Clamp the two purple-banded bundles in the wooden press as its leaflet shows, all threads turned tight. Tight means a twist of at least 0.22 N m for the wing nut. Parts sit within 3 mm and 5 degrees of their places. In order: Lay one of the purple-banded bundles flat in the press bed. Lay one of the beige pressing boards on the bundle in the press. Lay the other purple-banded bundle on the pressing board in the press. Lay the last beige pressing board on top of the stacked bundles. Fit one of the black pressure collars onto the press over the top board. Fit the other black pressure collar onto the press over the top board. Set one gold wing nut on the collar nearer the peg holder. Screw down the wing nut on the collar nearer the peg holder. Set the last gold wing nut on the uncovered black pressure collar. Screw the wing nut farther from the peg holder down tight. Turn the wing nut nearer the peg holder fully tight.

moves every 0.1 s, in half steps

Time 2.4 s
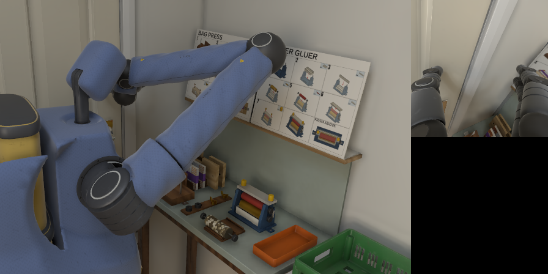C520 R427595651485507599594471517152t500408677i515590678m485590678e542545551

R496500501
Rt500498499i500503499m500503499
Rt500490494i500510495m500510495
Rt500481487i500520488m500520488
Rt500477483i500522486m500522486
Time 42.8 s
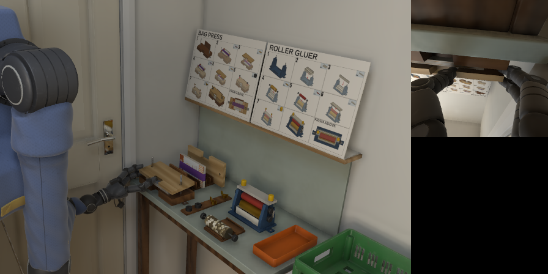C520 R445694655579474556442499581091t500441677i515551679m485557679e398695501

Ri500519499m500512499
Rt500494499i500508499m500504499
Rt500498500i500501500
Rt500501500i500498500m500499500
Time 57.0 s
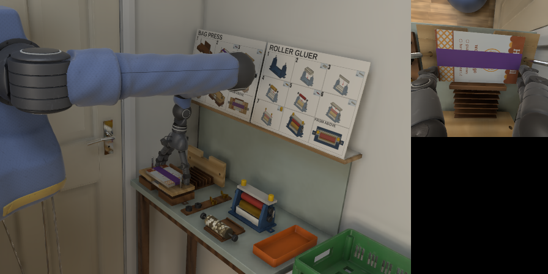C520 R474689654490599496438497578152t500403673i515594676m485595675e523561565

Rt500493496i500508495m500507495
Ri500506496m500505497
Rt500497498m500502499
Ri500501499
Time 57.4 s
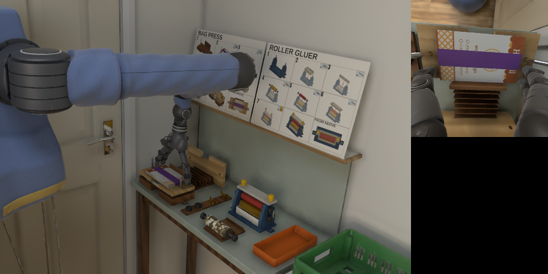C520 R474689654490599496437497578152t500397670i515601672m485600672e523561565

Rt500501501
hold
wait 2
R497476500
R497450500t500506503i500496502m500497502
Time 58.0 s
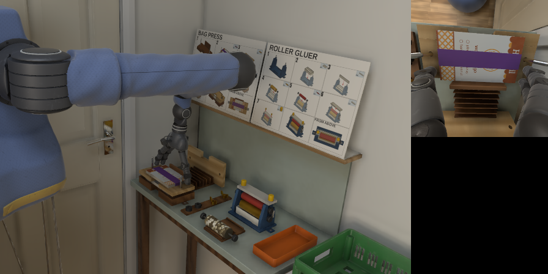C520 R474688653490599496437497578152t500398671i515601672m485600672e523561565

R497422500t500514506i500489506m500490506
R499408504500500497500i500489506m500489505e499426502
R509420526502500491500t500508503i500491504m500489504e482416521
R519444551505500486500i500491502m500491502e467436538
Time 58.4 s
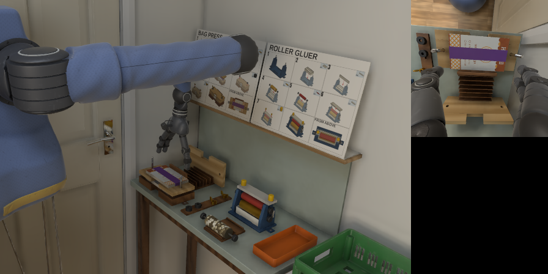C520 R475671656492600498437497578152t500411676i515590677m485589677e523546565

R530476575507500480500i500486501m500486501e459466547
R537494588511500475500t500503500i500487500m500488500e451484556
R540500597514498472500t500509500i500489500m500489500
R540500597514498472500t500511500i500489500m500489500
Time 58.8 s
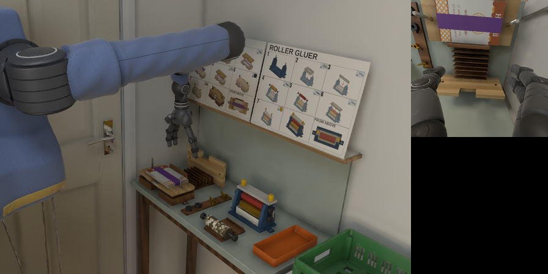C520 R484668674508600505437502578137t500415677i515575678m485574678e513541576

R539500592514500472500t500510500i500496500m500496500
R535500584514500472500t500509500i500496500m500496500e451522550
R527500563511498478500t500508500i500496500m500497500
R517500539508498485500t500504500i500500499m500500499
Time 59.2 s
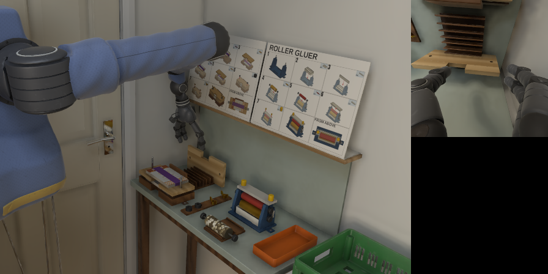C520 R492668692525596512437507578118t500428677i515568678m485568678e503543586

R507498517t500500501i500496500m500496500
R499498504t500500499i500498500m500498500
Rt500504499
Rt500504500i500497500m500497500
